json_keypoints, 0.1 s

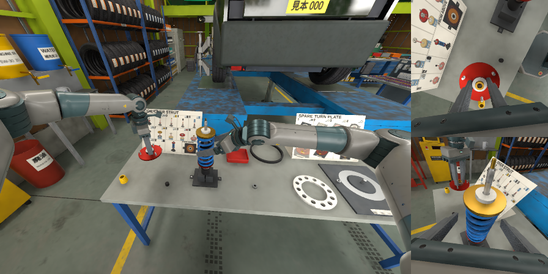R 640 -11 251, 46 64 -62, 81 -58 0, 122. L 692 296 184, 0 0 -100, -90 -44 0, 41. Base. Head 0 36. Camera 144 1 668, 81 0 -59, 0 -100 0
{"right": {"points": [585.4, -87.4, 325.4, 582.7, 30.2, 250.5, 698.2, -52.5, 251.2]}, "left": {"points": [692.7, 295.8, 304.1, 665.0, 282.7, 184.1, 719.6, 309.4, 184.0]}, "base": [0.0, 0.0, 0.000], "head": [0.000, 0.627]}

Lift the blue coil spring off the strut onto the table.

{"right": {"points": [597.4, -69.9, 324.1, 595.1, 47.8, 249.3, 710.5, -35.1, 250.2]}, "left": {"points": [692.5, 300.2, 237.7, 671.1, 290.0, 117.7, 714.0, 311.0, 117.8]}, "base": [0.0, -0.1, 0.000]}
